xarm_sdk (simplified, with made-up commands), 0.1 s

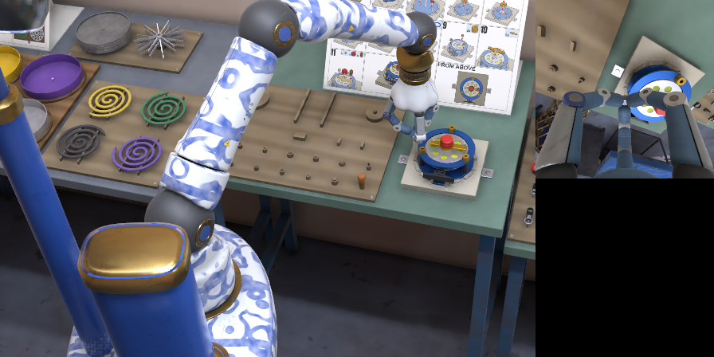R 440 -398 77, 0 1 -100, -33 -94 0, 6, tips 0 -11 133, 10 6 132, -10 5 132. Base. Camera -878 -301 1317, 69 11 -71, 5 -99 -10
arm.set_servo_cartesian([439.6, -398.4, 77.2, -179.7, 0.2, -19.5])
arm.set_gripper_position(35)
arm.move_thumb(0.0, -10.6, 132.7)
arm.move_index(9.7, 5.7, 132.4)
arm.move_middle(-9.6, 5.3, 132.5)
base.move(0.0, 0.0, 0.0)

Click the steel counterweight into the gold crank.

arm.set_servo_cartesian([437.1, -430.3, 76.9, -180.1, -0.7, -18.4])
arm.set_gripper_position(0)
arm.move_thumb(0.0, -0.6, 125.6)
arm.move_index(-3.4, -2.2, 121.4)
arm.move_middle(3.3, -1.7, 121.6)
